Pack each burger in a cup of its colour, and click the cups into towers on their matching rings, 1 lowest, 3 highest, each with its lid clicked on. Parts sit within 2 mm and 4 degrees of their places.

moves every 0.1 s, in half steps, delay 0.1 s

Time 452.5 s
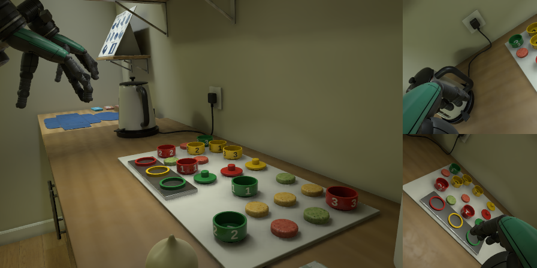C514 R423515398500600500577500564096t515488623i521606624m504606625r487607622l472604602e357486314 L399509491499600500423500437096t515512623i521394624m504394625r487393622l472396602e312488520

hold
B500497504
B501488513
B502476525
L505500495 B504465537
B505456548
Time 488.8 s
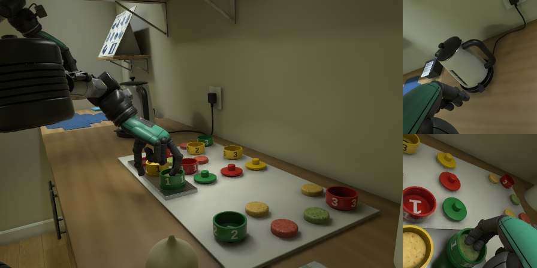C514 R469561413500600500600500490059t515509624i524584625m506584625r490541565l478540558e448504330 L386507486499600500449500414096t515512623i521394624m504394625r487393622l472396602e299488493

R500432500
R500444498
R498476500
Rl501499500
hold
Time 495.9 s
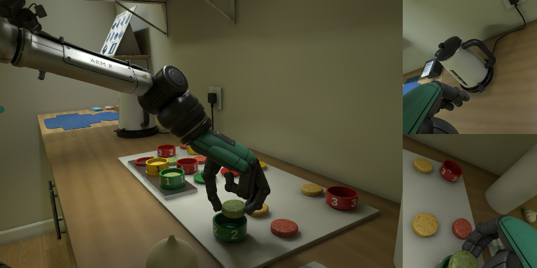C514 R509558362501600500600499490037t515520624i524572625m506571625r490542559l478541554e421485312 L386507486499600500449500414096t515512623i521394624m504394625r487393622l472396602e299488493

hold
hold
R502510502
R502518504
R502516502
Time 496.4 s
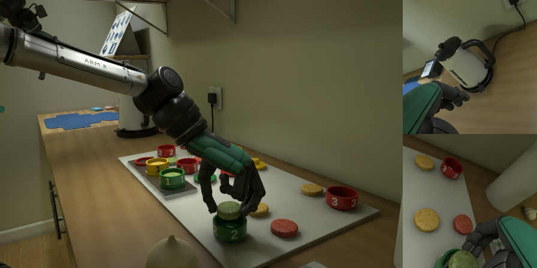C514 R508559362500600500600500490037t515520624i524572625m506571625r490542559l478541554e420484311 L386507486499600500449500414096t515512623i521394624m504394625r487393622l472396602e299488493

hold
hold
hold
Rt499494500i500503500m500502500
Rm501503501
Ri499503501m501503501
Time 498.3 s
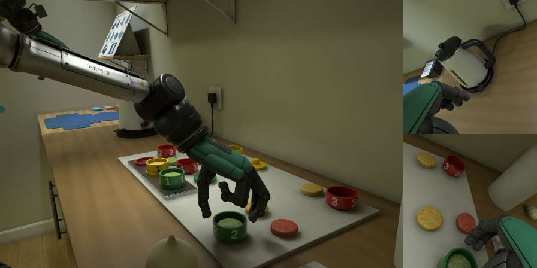C514 R508561362500600500600500490062t515508624i524585626m506585625r490539563l479538557e421485312 L386507486499600500449500414096t515512623i521394624m504394625r487393622l472396602e299488493

R500524500i500501500l500501501
R500518500
Rr500501501l500501501
hold
Rr500501501
Rt500504500i500498500m500497500l500500501
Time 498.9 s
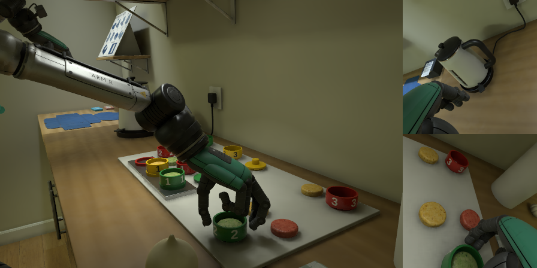C514 R508565362500600500600500490063t515508624i524586626m506586625r491540565l479539559e422486312 L386507486499600500449500414096t515512623i521394624m504394625r487393622l472396602e299488493

Rt500506500i500496500m500495500
Ri500495500
Rt500505500i500495500m500495500
Rt500499500i500495500m500500501
Rt500501500i500499500
Rt501518498i499493499m500492498r500500499l500500498
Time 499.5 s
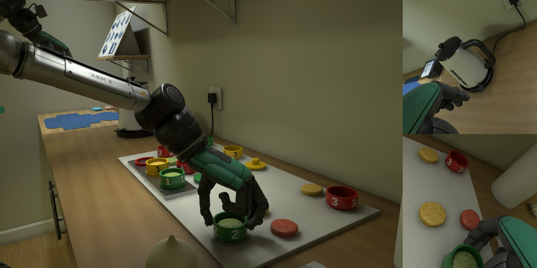C514 R508564362500600500600500490054t515512624i524580626m506581625r491540566l479539560e422486312 L386507486499600500449500414096t515512623i521394624m504394625r487393622l472396602e299488493

Rt503535492i498485497m500483495r500500497l501500497
R500496500t504545485i498478495m499478493
R498478500r500500497l501501497
R495454505t504545485i498476495m500476493r500500497
R485436524m500476493l500500498
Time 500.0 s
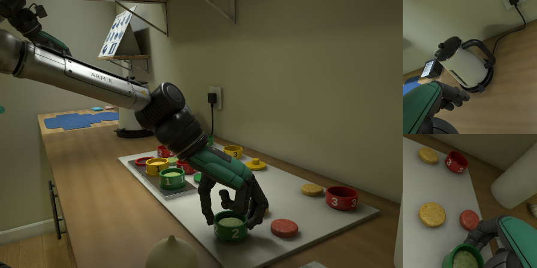C514 R508563362500600500600500491050t515515624i524579625m505580625r491540562l479539557e422485312 L387507486499600500449500414096t515512623i521394624m504394625r487393622l472396602e299488493

R472432548r499500497l500500498
R457444572
R445462588t504545484r500501497l500501498
R440480597
R440492599
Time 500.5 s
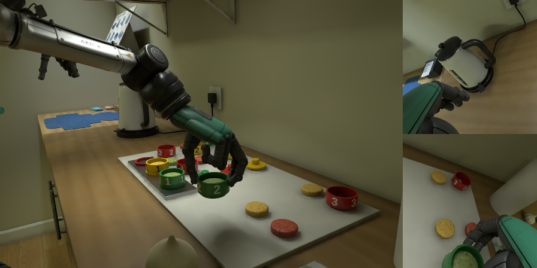C514 R500549376500600500600500490049t515515624i524579625m506579625r490540558l479540553e421482313 L386507486499600500449500414096t515512623i521394624m504394625r487393622l472396602e299488493

R440498600m500477493r499501499l500501498
R440500600
R442500594
R448500583r500502499
R458500566
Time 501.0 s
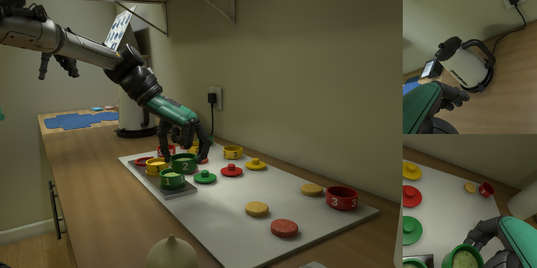C514 R485548401500600499600500490049t515515624i524579625m507580625r490541557l478541551e435487322 L387507486499600500449500414096t515512623i521394624m504394625r487393622l472396602e299488493

R470500548
R483500526
hold
hold
hold
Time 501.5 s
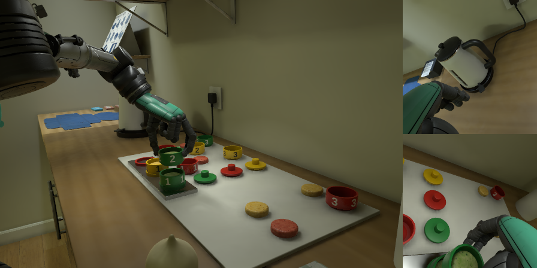C514 R478548412500600500600500490049t515515624i524579625m507580625r490543556l478541551e445494328 L387507486499600500449500414096t515512623i521394624m504394625r487393622l472396602e299488493

R498514500
R498530502502500502500
R498534502
R498528500
R498528500
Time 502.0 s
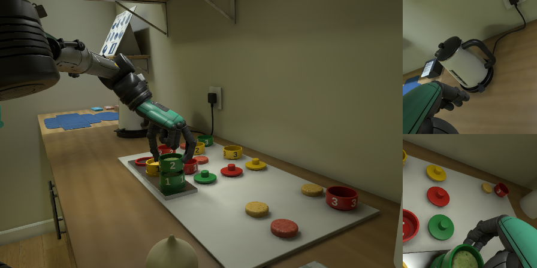C514 R478553412499600501600501490049t515515624i524579625m507580625r490543556l478541551e445495329 L387507486499600500449500414096t515512623i521394624m504394625r487393622l472396602e299488493

R498530500
R500528500
R500536498
R500534498498500502500
hold
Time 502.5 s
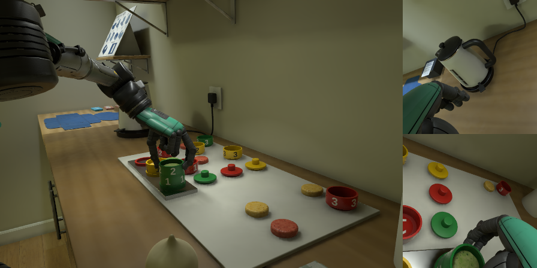C514 R478556412500600502600500490049t515515624i524579625m507580625r490543556l478541551e446495329 L386507486500600500449500414096t515512623i521394624m504394625r487393622l472396602e299488493

R500520500
R500508500
R500500500
R500494498
R498494498
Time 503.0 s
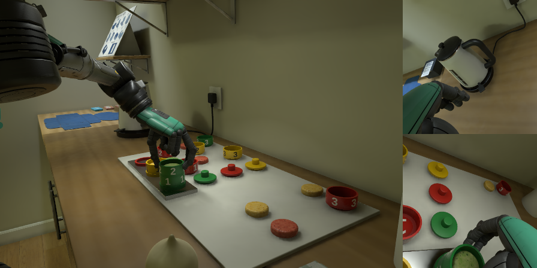C514 R478556412499600501600501490049t515515624i524578625m507579625r490543556l478541551e446495329 L386507486499600500449500414096t515512623i521394624m504394625r487393622l472396602e299489493

hold
hold
R500498500t502524495i498488498m499488497
Rt499500500i500499500m500499500
Rt500499500i500501500m500501500
R498494500t500499500i500502500m500502500
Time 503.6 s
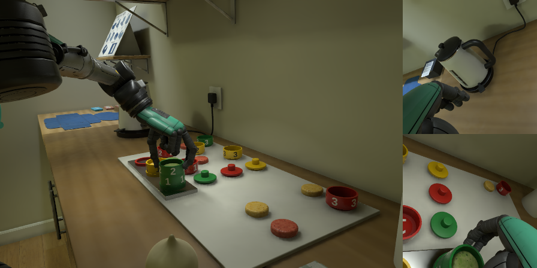C514 R478556412499600501600501490053t515513624i524580625m507580625r490543556l478541551e446495329 L387507486499600500449500414096t515512623i521394624m504394625r487393622l472396602e299488493

R498482500t500499500i500502500m500502500
R492472499t500499500i500502500m500502500
R464474499t500494500i500506500m500506500r500498503l500500502
R439488496t500496500i499504500m500504500r500497504l500499503
R451510498498500498500t500499500i499501500m500501500r500498506l501498506
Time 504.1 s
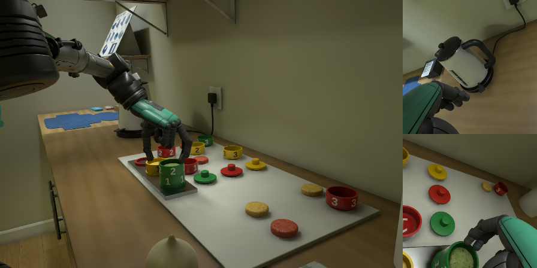C514 R473551412499600501600501490062t515509624i525585625m507586625r490542558l478541552e445494328 L387507486499600500449500414096t515512623i521394624m504394625r487393622l472396602e299488493

R480528499i499498500m500497500r500499503l500499503
R501526504i500498500r500500502
R505512507t500501500r500500502l500500502
R503504506
R501496504t500501500r500500502
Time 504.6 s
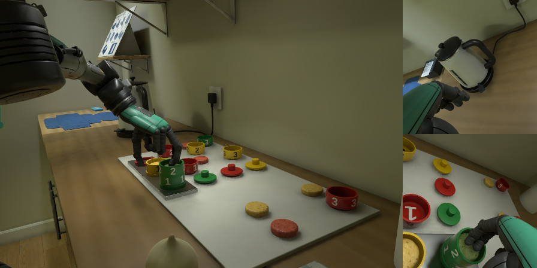C514 R469555412500600500600500490060t515509624i524584625m506584625r490540563l478540557e446496330 L386507486499600500449500414096t515512623i521394624m504394625r487393622l472396602e299488493

R500462502r500500502l501500502
R500432502r500500502
R500442498
R500476498r500500501
hold
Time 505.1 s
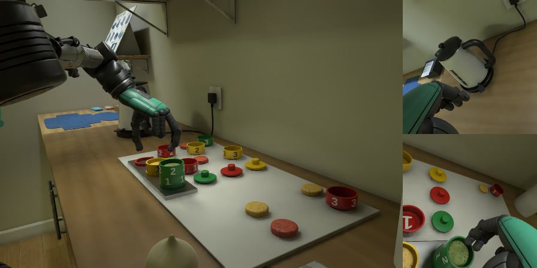C514 R469545413500600500600500490059t515510624i524584625m507584625r490540566l479540559e446496329 L386507486499600500449500414096t515512623i521394624m504394625r487393622l472396602e299488493

hold
hold
hold
R517500490t500499500i500501500m500501500
R536500479500498500500
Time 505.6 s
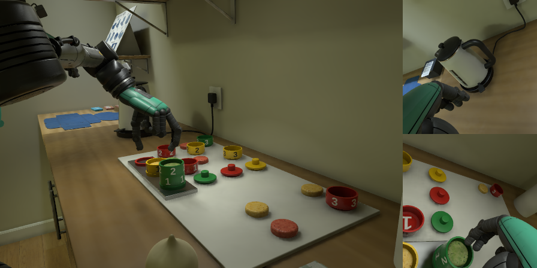C514 R470545413500600500600500490059t515510624i524584625m507584625r490540566l479540559e446496329 L386507486499600500449500414096t515512623i521394624m504394625r487393622l472396602e299488493

R556498466500496500500
R569498457
R580498451500496500500
R584500449500494500500
R586500448500494500500
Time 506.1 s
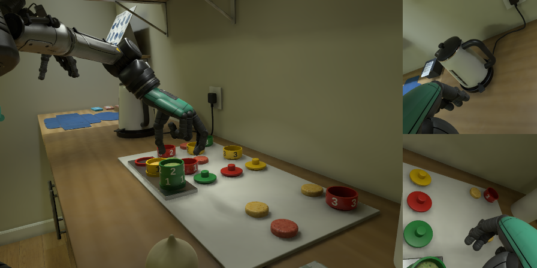C514 R486545403499600500600501494061t515509624i524584625m507585625r490540566l479540559e438489323 L386507486499600500449500414096t515512623i521394624m504394625r487393622l472396602e299488493

R588500446500494498500
R588502446500494498500
R586506448
R584516449500496500500
R583528453500494500500
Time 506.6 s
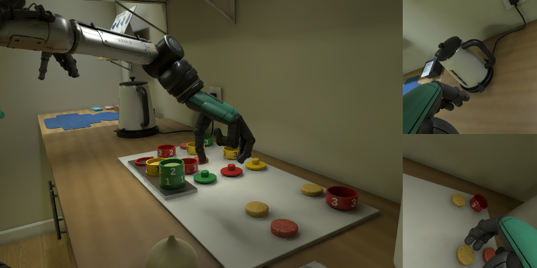C514 R508546389499600500600501498061t515509624i524585625m507585625r490540566l479540559e434488320 L386507486499600500449500414096t515512623i521394624m504394625r487393622l472396602e299488493

R569542459500494498500
R552554469500496498500
R530554482500496498500
R513544494
R504524498
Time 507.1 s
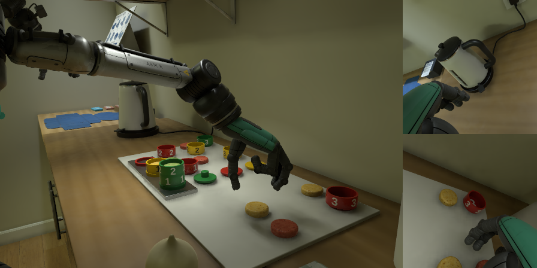C514 R522558381500600500600500503061t515509624i524585625m507585625r490540566l479540559e437492321 L387507486499600500449500414096t515512623i521394624m504394625r487393622l472396602e299488493

R500508500
hold
R498500500
R500504500t500503500i500497500m500497500
R500518500t500505500i500495500m500495500
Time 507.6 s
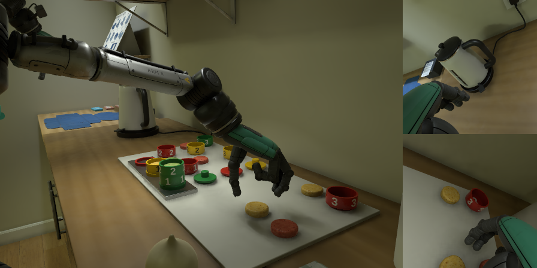C514 R522560381500600500600500503061t515509624i524584625m507585625r490540566l479540559e438492321 L386507486499600500449500414096t515512623i521394624m504394625r487393622l472396602e299488493

R500534500i500495500m500495500
R500540502t500504500i500495500m500495500
R500536500t500504500i500495500m500495500
R500522500t500504500i500495500m500495500
Rt500504500i500495500m500495500
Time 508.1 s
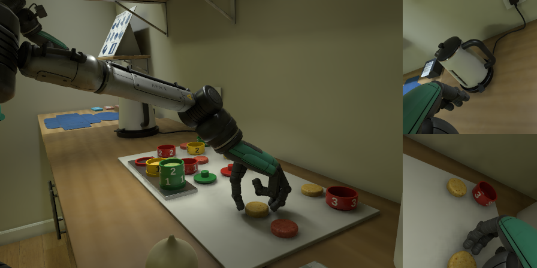C514 R523568381500600500600500503046t515516624i524576625m506576625r490540566l479540559e440494322 L387507486499600500449500414096t515512623i521394624m504394625r487393622l472396602e299488493

Rt500504500i500495500m500495500
Rt500499500i500495500m499500500
Rt500503500i500499500m500499500
Rt501507499m500498499r500500497l500500498
hold
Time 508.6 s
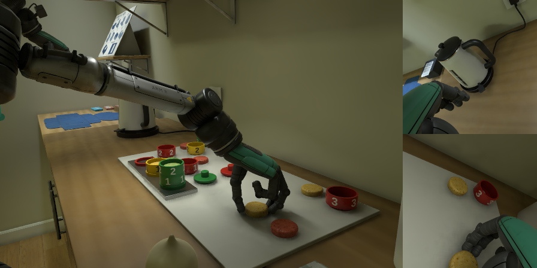C514 R523568381500600500600500503042t515516625i524572626m506573625r490540566l479540559e440494322 L387507486499600500449500414096t515512623i521394624m504394625r487393622l472396602e299488493

R500496500t501507499i499497499m500496499r500500497l500500497
R499478504500498500500t500506499i499496499r500500497
R496458513r500500497l501501498
R487452538500496500500l500501498
R476456566500494500500r500501498l500501498
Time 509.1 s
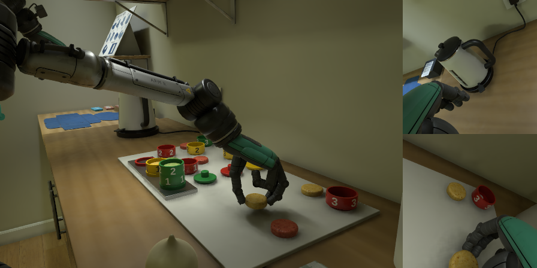C514 R522563383500600500600500504039t515519624i523572625m506572625r490540561l479540555e439493322 L387507486499600500449500414096t515512623i521394624m504394625r487393622l472396602e299488493

R469472591500492500500
R467486601500492500500
R466496607500492500500
R464498608500492500500
R464500608500492500500
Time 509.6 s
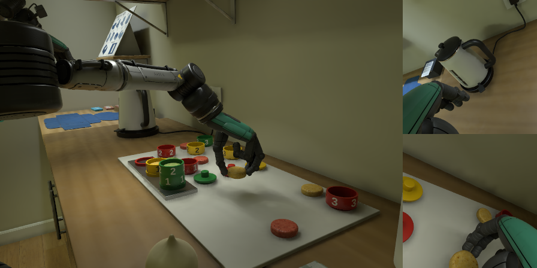C514 R514558407500600500599500511038t515519624i523572625m506572625r490541559l478541554e446501328 L387507486499600500449500414096t515512623i521394624m504394625r487393622l472396602e299488493

R463500606502492500500
R464500608502492500500
R462500608500492500500
R462500608500492500500e521580600
R462498608500492500500
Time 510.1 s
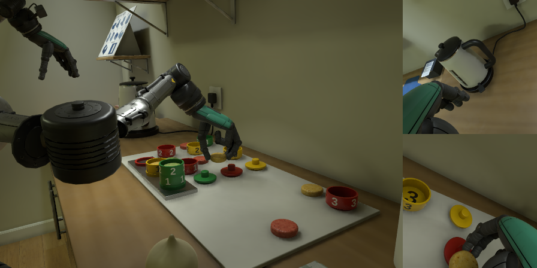C514 R506558433500600500598500517037t515520624i523572625m506572625r490541559l478541554e457524346 L387507486499600500449500414096t515512623i521394624m504394625r487393622l472396602e299488493

R462498608500492498500
R461502606500492498500
R463500606500492498500
R463500606500492500500
R464498599502492500500
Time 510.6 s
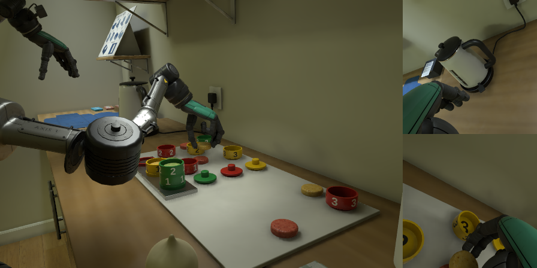C514 R497558461500600499597500524037t515520624i523572625m506572625r490541559l478541554e458536372 L387507486499600500449500414096t515512623i521394624m504394625r487393622l472396602e299488493

R469498587502492500500
R476498568
R482500551500496500500
R489500528
hold
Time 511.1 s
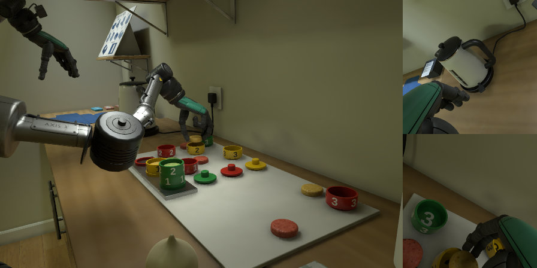C514 R491558480499600499596501529037t515520624i523571625m506572625r490541559l478541554e454537392 L386507487499600500449500414096t515512623i521394624m504394625r487393622l472396602e299488493

R500500498502500498500
R500500498
hold
R500500500
R502510500e503498496
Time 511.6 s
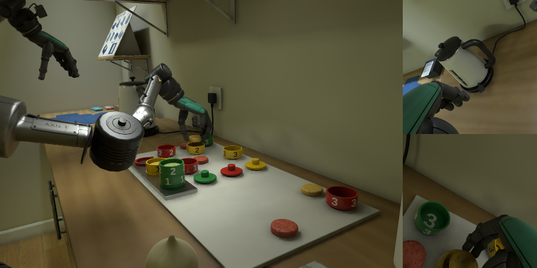C514 R490558480500600500596500529037t515520624i523571625m506572625r490541559l478541554e454537392 L387507486499600500449500414096t515512623i521394624m504394625r487393622l472396602e299488493

R504520499
R502516500
Rt499505500i501497500r500501499
hold
hold
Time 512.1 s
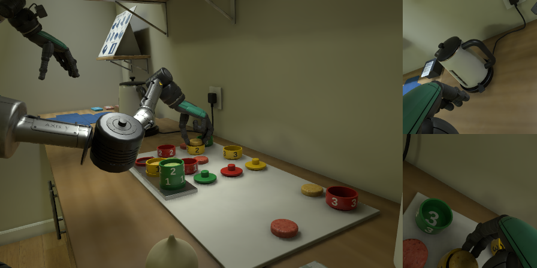C514 R491561480500600500596500529037t515520624i524571625m506572625r490542559l478541554e454537392 L387507486499600500449500414096t515512623i521394624m504394625r487393622l472396602e299488493

Rt499495500i500502500m500502500
Ri499503501m501503501
Rt499494500i499503501m501503501
Rt499494500i499503501m500503501
Rt499494500i499503500m499502500
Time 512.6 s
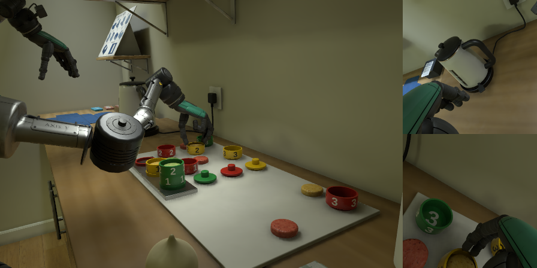C514 R491561480500600500596500529045t513514624i524574626m507575626r490542559l478541554e454537392 L387507486499600500449500414096t515512623i521394624m504394625r487393622l472396602e299488493

Rt499494500i499503500m499502500
Ri499503500m499502500
Rt499497500i499503500m499502500
Rt499497500i499503500m499502500
Rt500498500i499503500m499502500
Ri499503500m499502500
Ri499503500m499502500
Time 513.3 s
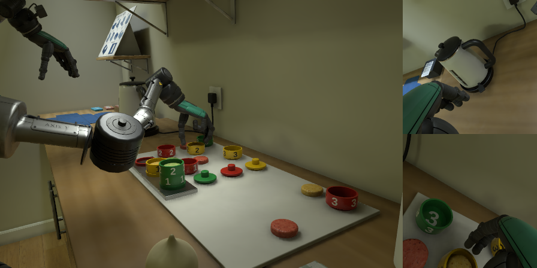C514 R491561480500600500596500529059t512506624i521581626m505579626r490542559l478541554e454537392 L386507486499600500449500414096t515512623i521394624m504394625r487393622l472396602e299488493

R500500500t503502500i503505499m502507499r500497505l501498506
R500502498i503504499m502506499
R500506498l500499505
R500516498r500500502
R498522498
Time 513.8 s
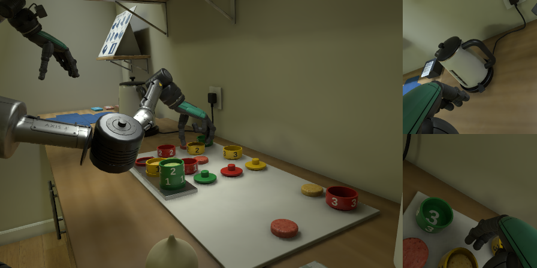C514 R491562480500600500596500529063t514508624i524586625m506586625r490539564l479539559e454538391 L386507486499600500449500414096t515512623i521394624m504394625r487393622l472396602e299488493

R498518498r500501501
Rr500501501
Rr500501501
R500498500
Rt500503500i500497500m500497500
Rt500505500i500495500m500495500
Ri500495500m500495500
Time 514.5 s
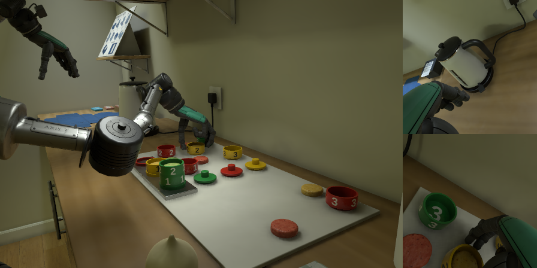C514 R491565480500600500596500529062t515508624i524585625m506585625r490540566l478539560e454539391 L386507486499600500449500414096t515512623i521394624m504394625r487393622l472396602e299488493

Rt500504500i500495500m500495500
Rt500499500i500495500m500495500
Rt500501500i500499500m500499500
Rt501518497i499493499m500493498r500500499l500500498
Rt503536492i498486498m500486496r500500497l501500497
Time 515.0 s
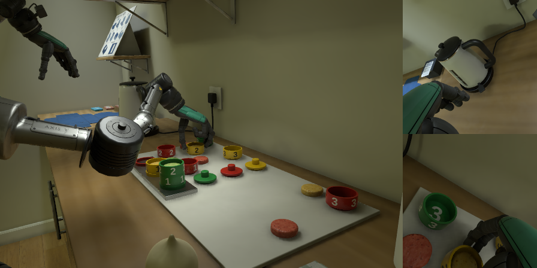C514 R491565480500600500596500529054t515510625i524579625m506579625r490540566l479539560e454539391 L387507486499600500449500414096t515512623i521394624m504394625r487393622l472396602e299488493

R500496500t504546486i498478496m499480494
R500478498t504544486i498478495r500500497l501501497
R497456494t504545484i498475494m500476492r500500497
R489438477l500500498
R478434456r500500497l500500498
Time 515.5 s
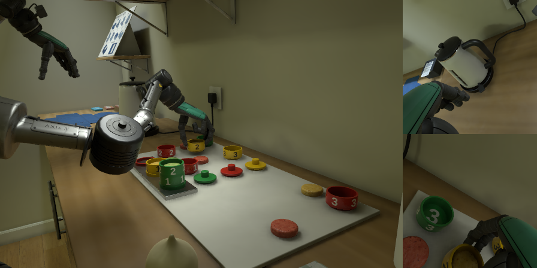C514 R490561480500600500596500529049t515515624i524579625m506579625r491540561l479540556e454538391 L387507487499600500449500414096t515512623i521394624m504394625r487393622l472396602e299488493

R467442432
R459460415r500501497l500501498e519492429
R455478403e517492413
R453488399498500502500e514488405
R451494400t505545484r499501499l500501498
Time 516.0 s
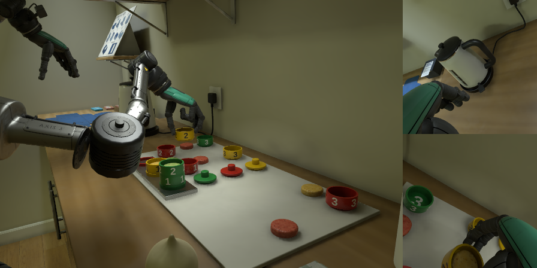C514 R482549463501600500596499529049t514515624i525579625m507579625r491541558l479541553e458535377 L387507486499600500449499414096t515512623i521394624m504394625r487393622l472396602e299488493

R451500401
R456500407
R461500414m499476493r500501499
R467498432
R475500451
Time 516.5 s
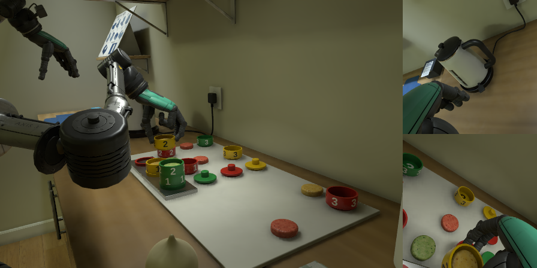C514 R470548439501600500596499529049t514515624i525579625m507579625r490542556l478542551e458528351 L387507486499600500449499414096t515512623i521394624m504394625r487393622l472396602e299488493

R486500474500500502500
hold
R500500498
hold
hold
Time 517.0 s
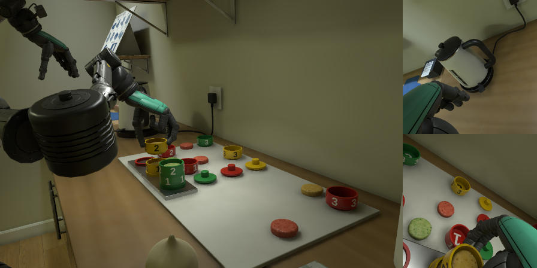C514 R466548433500600500596500529049t514515624i525579625m507579625r490542556l478542551e456520343 L386507487499600500449500414096t515512623i521394624m504394625r487393622l472396602e299488493

hold
R498516498t506545484i496475494r500501500
R498530498498500500500
R500534498
R500528500
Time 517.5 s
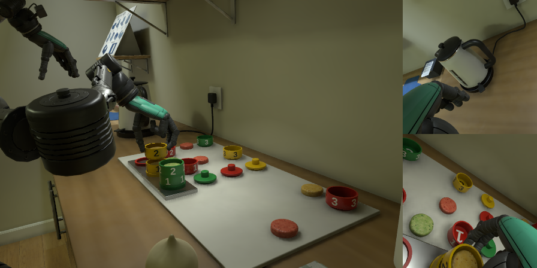C514 R466552432500600499596500529049t516515624i524579625m506579625r490543556l478542551e456519342 L386507486499600500449500414096t515512623i521394624m504394625r487393622l472396602e299488493

R500526500
R500528498
R500528498
R500536500
R500534500498500502500
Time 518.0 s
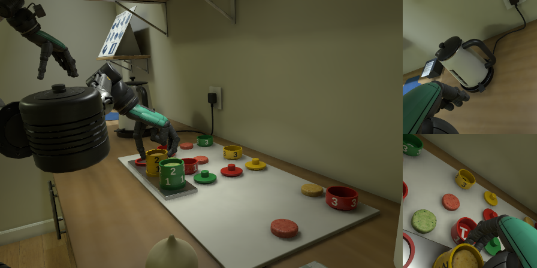C514 R466556432501600500596499529049t516515624i524579625m506579625r490543556l478542551e455518340 L386507486500600500449500414096t515512623i521394624m504394625r487393622l472396602e299488493

R500532500
R500520500
R500508500
R500500500
R498494500
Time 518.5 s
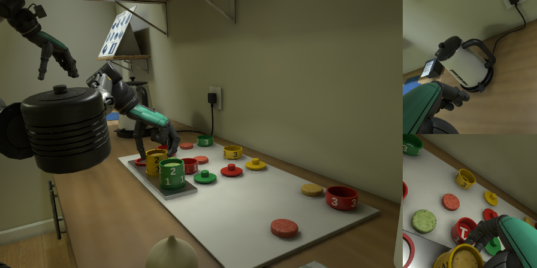C514 R467556432501600500596500529049t516514624i524578625m506578625r490543556l478542551e455519340 L386507486499600500449500414096t515512623i521394624m504394625r487393622l472396602e299489493

R498494500
hold
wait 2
R500498500t502536490i498482497m500483495
Rt500513499i499494500m500494499
Rt500499500i500501500m500501500
